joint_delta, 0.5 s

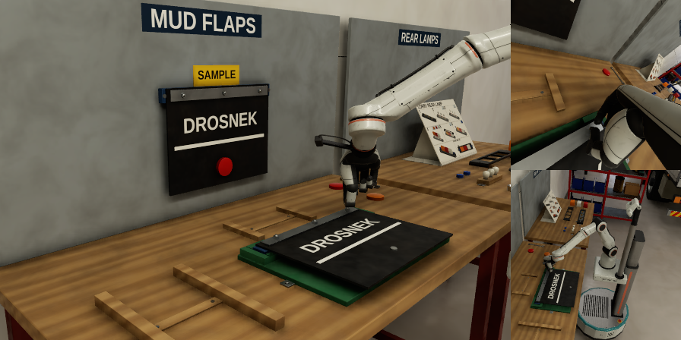R joints -37 25 100 -63 74 93, 592 232 57, 1 1 -100, 59 -81 0, 0, tips 25 51 153, 26 82 155, 9 62 104, -14 57 93, -30 55 83. Torso joints 508. Base. Camera -100 1319 460, 68 -70 -23, -71 -70 1

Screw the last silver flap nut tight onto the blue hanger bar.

R498562416508634553502t500498501i500502501m500500502r500500501l500500501 B500500500
